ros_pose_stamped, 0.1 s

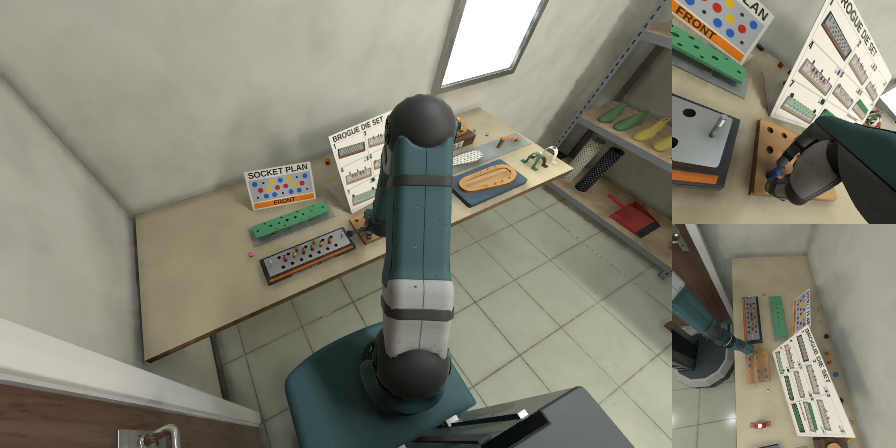R 495 -181 841, 2 -1 -100, 91 -41 2, 9, tips 15 29 125, 15 64 126, 6 44 75. Base. Head -23 52. Camera 9 144 1621, 57 -24 -79, -38 -92 0
pose: {position: {x: 0.4950, y: -0.1813, z: 0.8412}, orientation: {x: 0.840, y: 0.542, z: 0.006, w: 0.011}}
gripper: {position: 0.0095}
thumb: {thumb_x: 0.0148, thumb_y: 0.0292, thumb_z: 0.1246}
index: {index_x: 0.0150, index_y: 0.0636, index_z: 0.1259}
middle: {middle_x: 0.0065, middle_y: 0.0437, middle_z: 0.0746}
base: {forward: 0.0000, left: 0.0000, turn_left: 0.000}
head: {pan: -0.395, tilt: 0.907}

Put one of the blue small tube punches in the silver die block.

pose: {position: {x: 0.4950, y: -0.1815, z: 0.8414}, orientation: {x: 0.841, y: 0.542, z: 0.006, w: 0.011}}
gripper: {position: 0.0032}
thumb: {thumb_x: 0.0148, thumb_y: 0.0352, thumb_z: 0.1246}
index: {index_x: 0.0160, index_y: 0.0566, index_z: 0.1259}
middle: {middle_x: 0.0065, middle_y: 0.0439, middle_z: 0.0747}
head: {pan: -0.393, tilt: 0.908}
